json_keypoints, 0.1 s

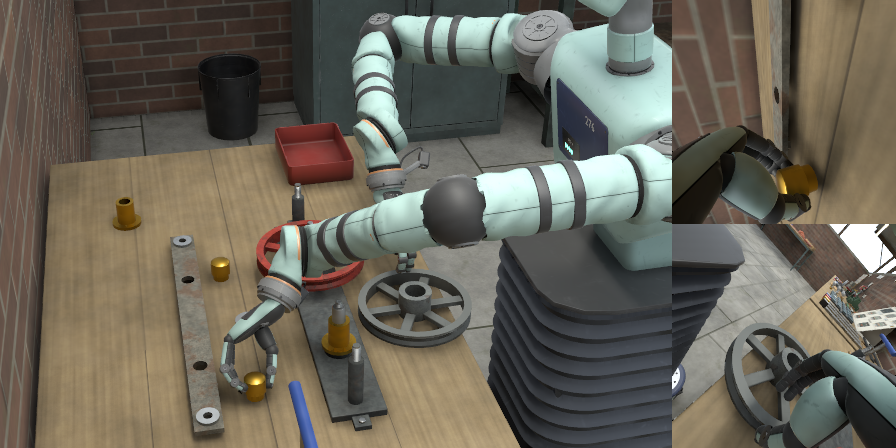R 375 -54 50, -1 1 -100, 0 100 1, 38, tips 12 13 104, 18 65 105, 3 64 105. L 650 177 27, -3 72 -69, -100 -5 -1, 25, tips 14 -20 105, 17 -58 105, 4 -56 105. Base. Camera 760 1247 970, -18 -83 -53, -98 21 0
{"right": {"points": [376.3, -54.6, 169.7, 374.9, -83.1, 49.6, 374.7, -24.7, 49.9], "thumb": [12.4, 13.4, 104.0], "index": [17.7, 64.6, 105.0], "middle": [3.2, 64.3, 105.0]}, "left": {"points": [653.5, 89.7, 110.0, 627.4, 175.6, 27.3, 672.1, 177.9, 27.7], "thumb": [13.8, -19.8, 104.5], "index": [17.1, -57.8, 105.3], "middle": [3.8, -56.2, 104.8]}, "base": [0.0, 0.0, 0.000]}

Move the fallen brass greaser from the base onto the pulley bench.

{"right": {"points": [376.3, -54.6, 169.7, 374.9, -83.3, 49.6, 374.7, -24.7, 49.9], "thumb": [12.2, 13.6, 104.0], "index": [17.7, 64.7, 104.9], "middle": [3.7, 65.0, 105.3]}, "left": {"points": [652.9, 89.4, 106.3, 634.3, 175.6, 23.6, 664.2, 177.2, 23.9], "thumb": [15.0, -41.7, 97.6], "index": [17.4, -41.8, 100.4], "middle": [3.4, -50.2, 102.4]}, "base": [0.1, 0.1, 0.000]}
